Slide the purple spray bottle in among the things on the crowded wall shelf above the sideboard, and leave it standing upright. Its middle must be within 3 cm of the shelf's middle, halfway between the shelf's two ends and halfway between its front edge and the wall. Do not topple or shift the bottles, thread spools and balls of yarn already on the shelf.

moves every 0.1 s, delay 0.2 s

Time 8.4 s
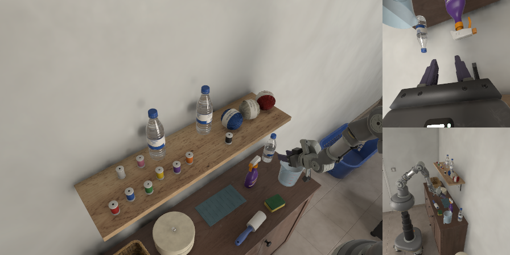C543 R606750467460556572413501451042e645637403

R480558506512483510500
R482552505511485510500
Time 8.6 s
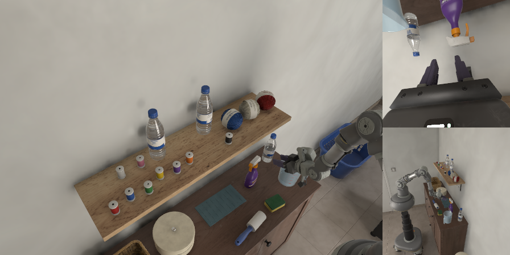C543 R603758468452550572417500445042e646643408

R484546504510486509500
R487538503508488508500
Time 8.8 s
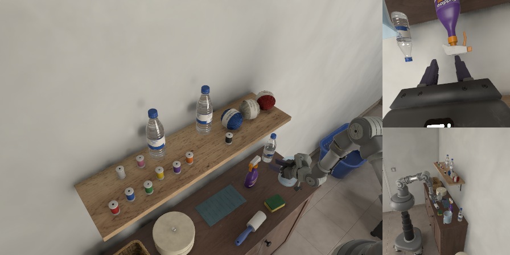C543 R600768469443543570422500437042e647657415

R489532502507490506500
R493522501505493504500
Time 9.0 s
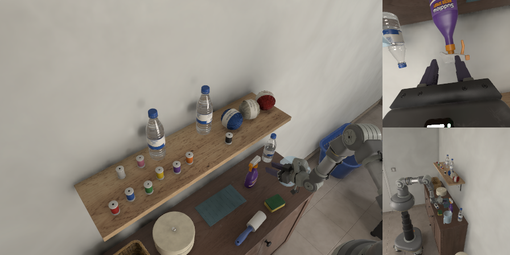C543 R597775470436536568427500431042e649669419

hold
R499505500
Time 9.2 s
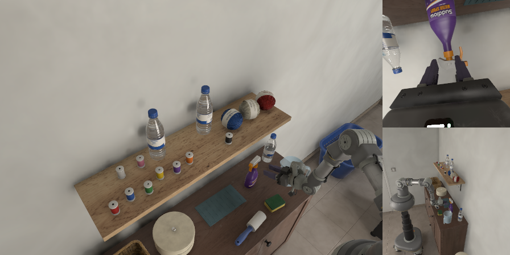C543 R595781470430530565432500427042e650680422

hold
hold
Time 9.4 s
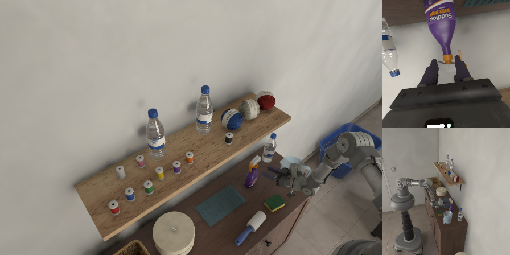C543 R595782471429529564433500426042e650682422

hold
R499501501
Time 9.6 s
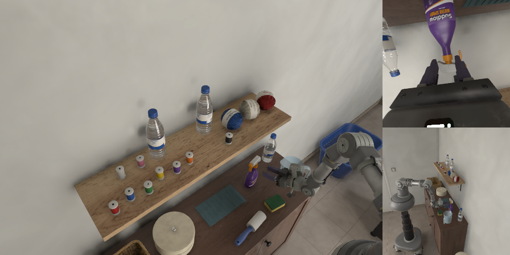C543 R595782471429529564433500426042e650682422

R492505506
R484511512
